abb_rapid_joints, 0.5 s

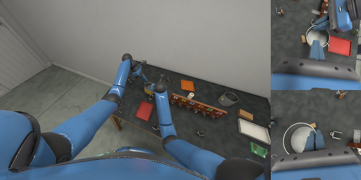R joints -16 15 108 -12 -85 -165, 622 -105 117, 63 -3 -77, -3 -100 1, 7. L joints -8 46 66 44 -109 102, 640 -10 180, -14 -65 -75, -98 20 0, 0. Torso joints 677. Base. Camera 104 9 745, 60 7 -80, 12 -99 0
T_ROB_R: MoveAbsJ [-16.3,14.9,107.6,-11.8,-84.7,-164.9], vmax, fine, tool0;
T_ROB_R: g_MoveTo 7.4;
T_ROB_L: MoveAbsJ [-7.9,46.0,65.6,44.1,-108.6,102.1], vmax, fine, tool0;
T_ROB_L: g_MoveTo 0.0;
Set_torso [676.8];
Set_base [0.0,0.0,0.0];

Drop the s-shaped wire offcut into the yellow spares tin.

T_ROB_R: g_MoveTo 0.0;
T_ROB_L: MoveAbsJ [-11.5,44.8,61.5,42.9,-102.4,100.3], vmax, fine, tool0;
T_ROB_L: g_MoveTo 0.5;
Set_base [0.1,-0.3,0.0];
